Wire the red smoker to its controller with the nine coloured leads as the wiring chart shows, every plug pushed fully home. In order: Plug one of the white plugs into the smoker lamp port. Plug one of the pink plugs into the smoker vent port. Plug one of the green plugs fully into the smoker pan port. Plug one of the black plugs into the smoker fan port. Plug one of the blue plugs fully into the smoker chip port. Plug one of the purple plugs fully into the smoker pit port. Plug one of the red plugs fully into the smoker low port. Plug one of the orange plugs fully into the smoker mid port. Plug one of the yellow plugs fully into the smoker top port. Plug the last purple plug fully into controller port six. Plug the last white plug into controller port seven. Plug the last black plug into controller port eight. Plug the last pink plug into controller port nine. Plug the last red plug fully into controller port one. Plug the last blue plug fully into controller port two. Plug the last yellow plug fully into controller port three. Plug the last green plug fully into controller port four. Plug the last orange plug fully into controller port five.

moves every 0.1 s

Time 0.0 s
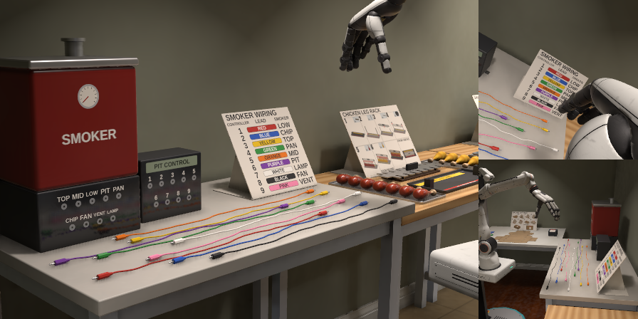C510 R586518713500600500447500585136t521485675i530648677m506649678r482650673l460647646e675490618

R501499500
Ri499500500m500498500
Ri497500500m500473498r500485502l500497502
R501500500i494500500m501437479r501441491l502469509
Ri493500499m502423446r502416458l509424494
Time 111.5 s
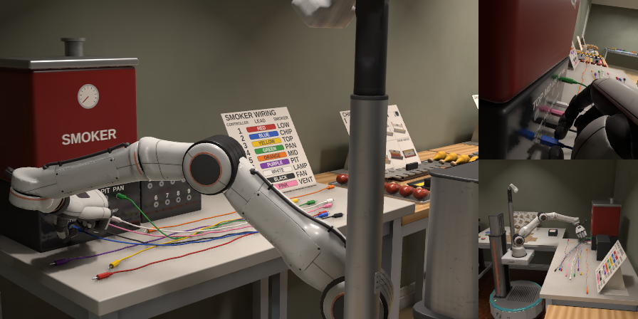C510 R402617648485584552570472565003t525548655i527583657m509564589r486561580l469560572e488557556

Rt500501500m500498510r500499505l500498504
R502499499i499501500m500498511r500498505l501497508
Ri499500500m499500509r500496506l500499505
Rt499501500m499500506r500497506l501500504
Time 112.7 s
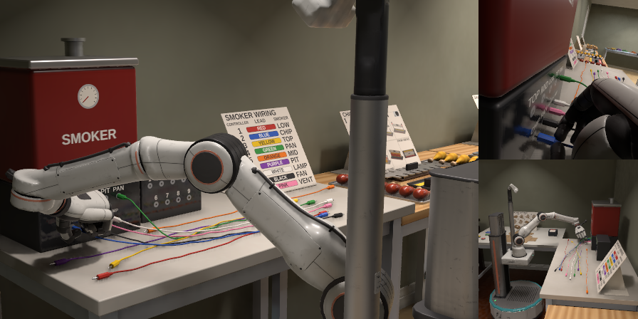C510 R403618647486584552570472565000t524554655i526578657m509562604r486557593l470556584e488556556

R501499500t503520489i504480488m500500495r500500496l501501496
Ri504481488m500500495r500500496l501501496
Rm500500495r500500496
Rm500500496r499501496l501501497
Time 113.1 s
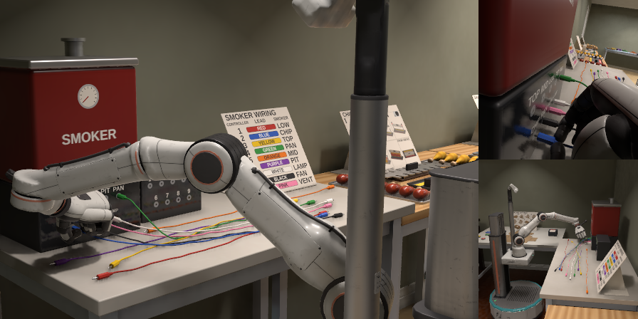C510 R403618647486584552570472565000t524555655i527576656m509562597r486557587l470557578e488556556

Rt503521488i504480488m500500496r499501496l500501497
Rm500500496r500501496l500501497
R500498501t503522487i504479487m500500496r500501496l500501497
R499498502t504523487m500501497r500501497l500501497
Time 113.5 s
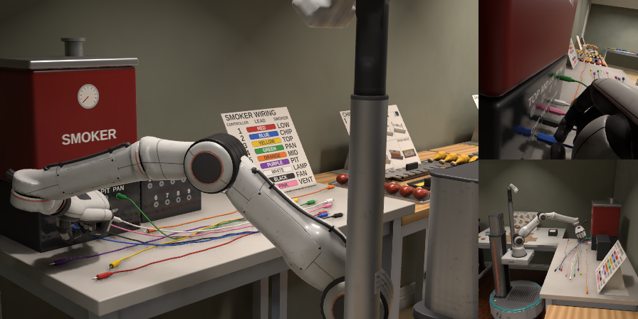C510 R403618647486584552570472565000t524555655i526576656m510561592r486558582l470558575e488556556

R498498503i505478486m500502498r499502498
R497499503m500502498r499502498
R496499503
R496498504
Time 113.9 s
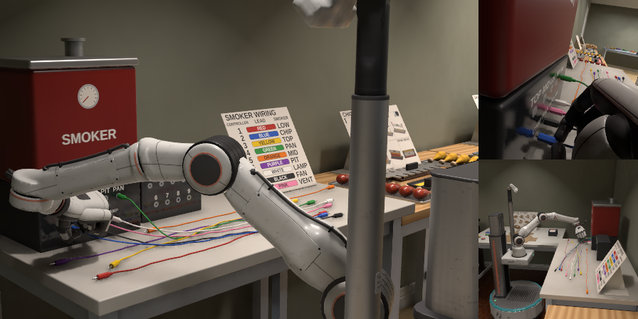C510 R403618648486584552571472565000t523555655i526576656m510564589r486560580l469559573e487557557

R496499505
R498500504
R498500503
R497499504
R497499504500499499500
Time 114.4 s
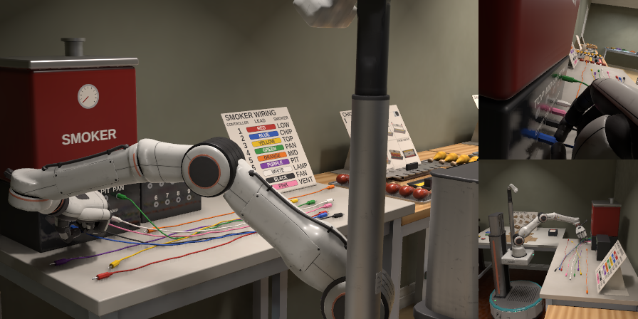C510 R402618648486584552571472565000t523555654i526576656m510564589r486560580l469559573e487558557

hold
hold
R499499501t504520489i504481488m500500501r500501500
R501499500t503509494i502492494m500497505r500498503l501498505
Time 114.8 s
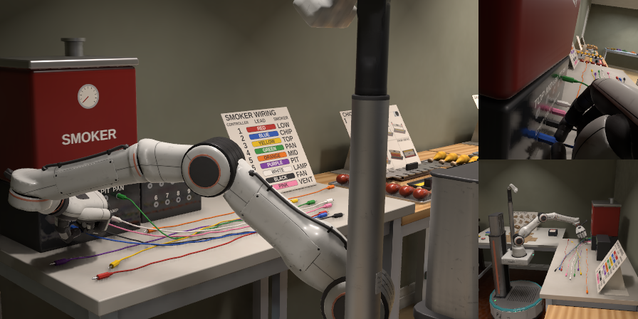C510 R402618648486584552570472565000t523555655i526576656m510564589r486560580l469559573e487558557

R501500500t501496499i499506499m499500508r500498509l501497510
R501499499t501491501i499511500m499499509r500498507l501498507
R502496497t500490501i498511501r500499504l500499503
R504492494t500493501m500500503r500500503l500500503
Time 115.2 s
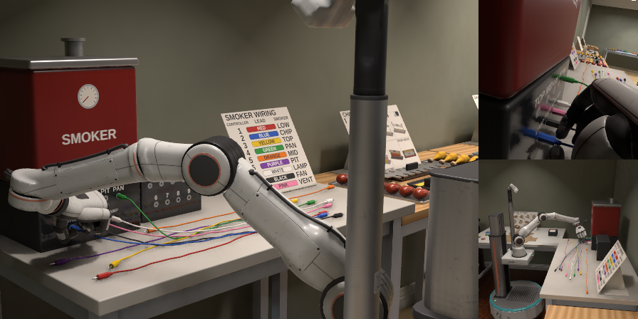C510 R402618648486584552570471566005t524548655i525586656m509562599r486558588l469556581e487557556

R506484489t500498500i499501501m500500503r500500503
R510477484i500499500m500500503r500500503
R517472478499499500500t500501500m500500503r500500503l501500502
R522473474499497500500m500500503l501499501
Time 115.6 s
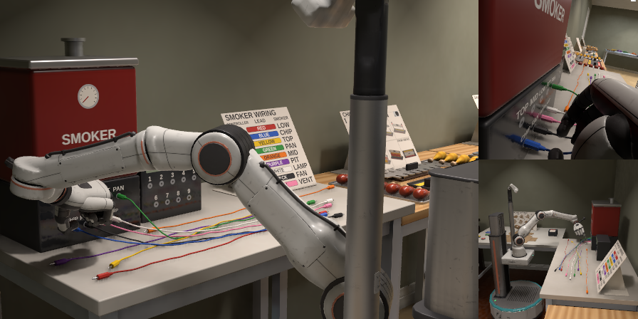C510 R406609641485584552569472566008t524546655i525588657m509562602r486558592l469556584e493550552

R518481476497490501500m500500503r500500502
R509493481495481501500
R503500485494477501500
R500503487494477502500
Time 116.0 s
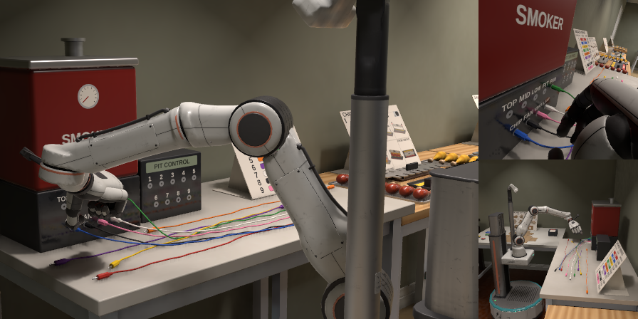C510 R410605631472586542551476583007t524546655i525588657m509561605r486557593l470555585e511536546

R499504488494477502500
R499504488493476502500
R500503488493476502500
R499503489494476503500
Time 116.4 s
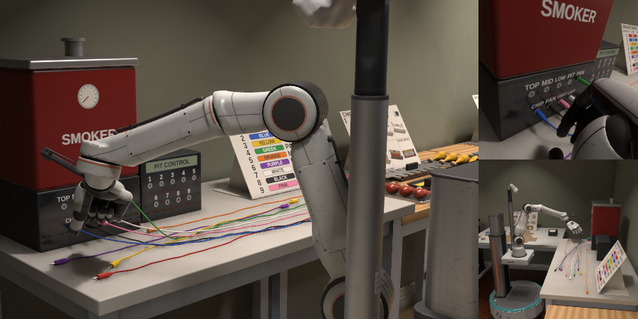C510 R408607625459589522519485597007t524546655i525588657m509561605r486557593l470555585e525530544

R498504489494476503500
R498504490494476502500
R499503492495479502500
R499502494495483502500
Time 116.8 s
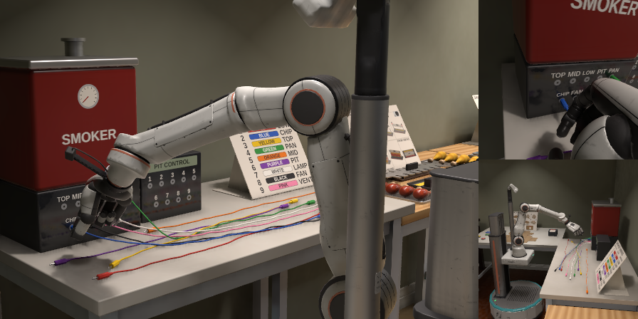C510 R406610619453588499485493599007t524546655i525588657m509561605r486557593l470555585e533528543

R499502494496485502500
R497503496497486502500
R497506498497487502500
R497509499497488502500
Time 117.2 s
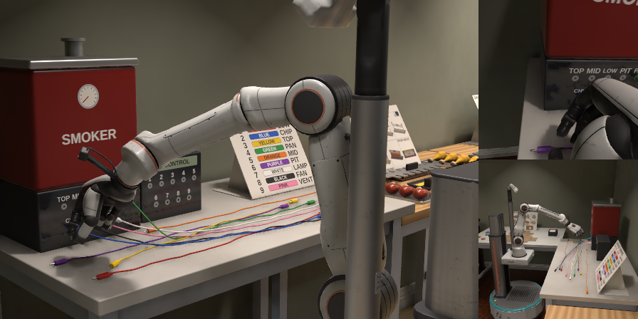C510 R404612616453587485465498594007t524546655i525588657m509561605r486557593l470555585e533528545

R496510500497489502500
R493516505498492501500
R492521509499496501500
R494519508
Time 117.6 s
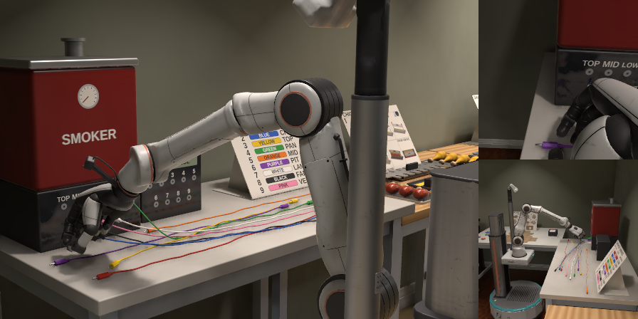C510 R401619617454586477454500589007t524546655i525588657m509561605r486557593l470555585e529530550

R497511505
R499504502
hold
hold
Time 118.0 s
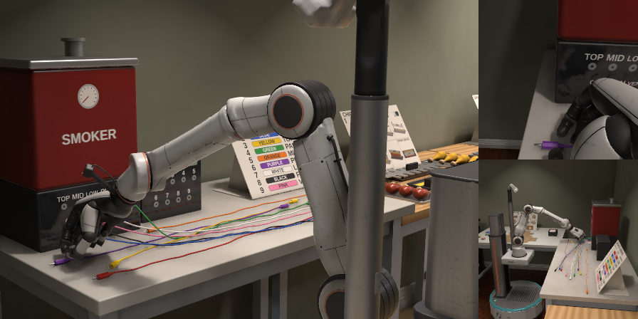C510 R400622618454585476454499589007t524546655i525588657m509561605r486557593l470555585e527531552

hold
R500500501
R498502501
R495506502500501500500
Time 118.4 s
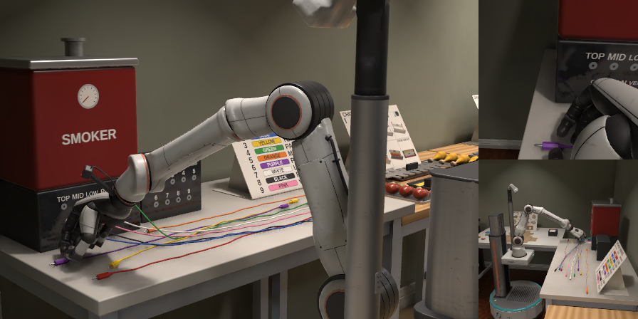C510 R399623619454585476454500589007t524546655i525588657m509561605r486557593l470555585e526531552

R494508502
R495508501
R498507501
R500505500
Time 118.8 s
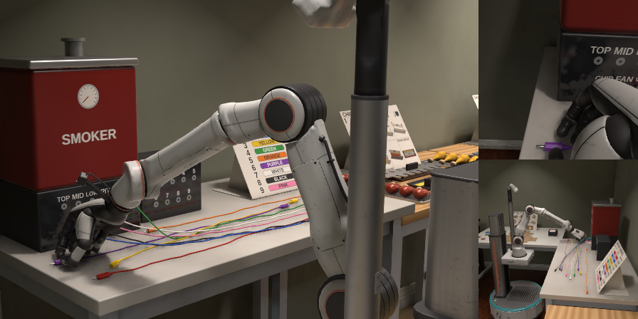C510 R397627620454585477455500589007t524546655i525588657m509561605r486557593l470555585e523532554

R500504500
hold
hold
Ri500499500
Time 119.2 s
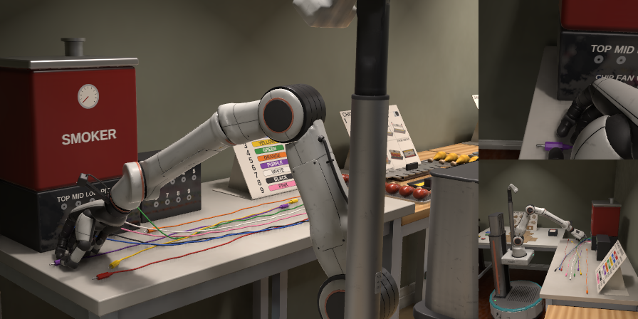C510 R397627620453585477455500589007t524546654i525588656m509561605r486557593l470555585e522533554

hold
Rt500502500i500497500
Rt500504500i501495500
hold
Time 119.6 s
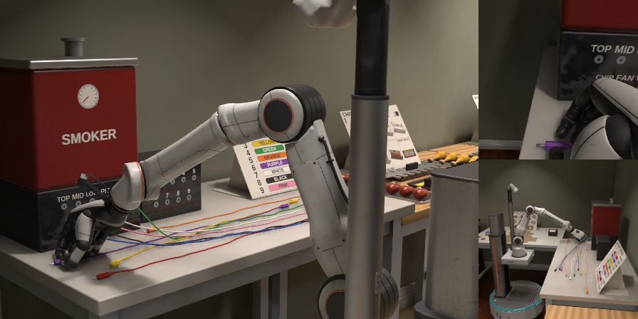C510 R397627620453585477455500589003t525548654i526584657m509561605r486557593l470555585e522533554

R501500499t500503500i501495500
Rt499503500i500495500
R501500500i500495500
Rt500499500i500499499
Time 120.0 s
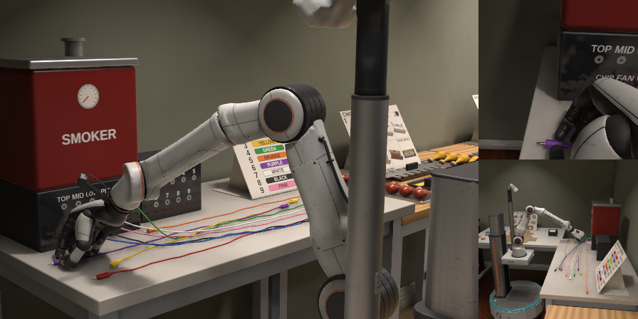C510 R397627620453585477455499589000t525550655i526580657m509561605r486557593l470555585e522533554

Rt500502499i501497498m500500499r500500499l500501499
Rt500505497i501495496m500500496r500500496l501500496
Rt500507497i501493497m500500495l501501496
Rm500500495r500500496l501501496
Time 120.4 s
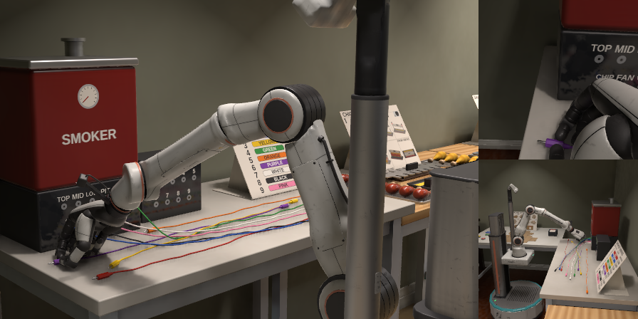C510 R397628620454585477455500589000t525551654i526578655m509562601r486557590l470556581e522533554

Rt500508497i501494498m500500495r500500496l501501496
Rm500500496r500501496
Rm500500496r500501496l500501497
Rt500508497i501493497m500500496r500501496l500501497
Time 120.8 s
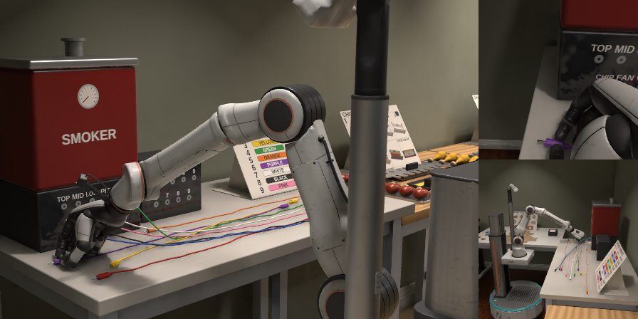C510 R397628620454585477455500589000t525551654i526578656m509562595r486558585l470557577e522533554

R501498500m500500496r500501496l500501497
R501496500m500500496r500501496l500501497
R501492500t500507497i501495498m500501497l500501497
R502483501500501500500t500505498i501497499m500501497r499502498l500501498
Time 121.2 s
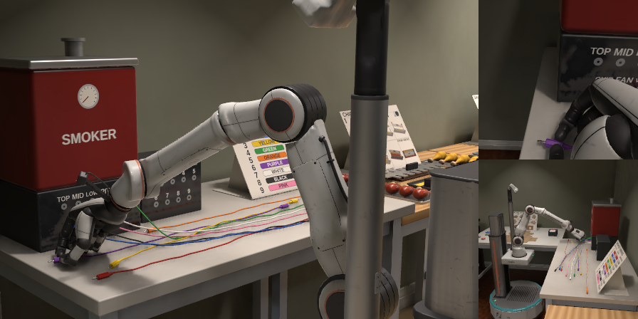C510 R397626620454585477455500589000t525551654i526578656m509562590r486559580l469559573e523532554

R503475502500502500500t500504498m500502499
R506467506500503501500i500497499m500501500
R509464511501504501500t500505498
R513468513502509500500t500506498i500495498
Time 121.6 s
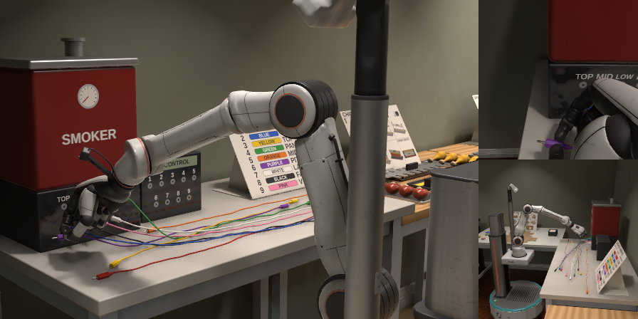C510 R399612623451585481461498592000t525551654i526579657m509564590r486560580l469559572e527530551

R515478513503513499500t500507497i501494497m500500499
R515483514504515499500t500508496i501493496
R514488513504516499500t501508496r500501499
R514493513504517499500
